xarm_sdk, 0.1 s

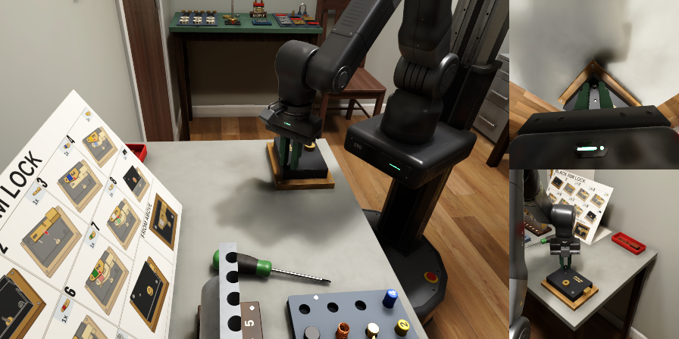R 490 -26 59, -1 0 -100, 28 -96 0, 16. Base. Camera 942 434 489, -50 -65 -58, -81 59 3
arm.set_servo_cartesian([490.3, -26.0, 58.6, 180.0, 0.4, 16.3])
arm.set_gripper_position(126)
base.move(0.0, 0.0, 0.0)

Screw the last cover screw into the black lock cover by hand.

arm.set_servo_cartesian([490.8, -26.1, 59.3, 180.1, 0.2, 22.3])
arm.set_gripper_position(180)
base.move(0.0, -0.1, 0.0)
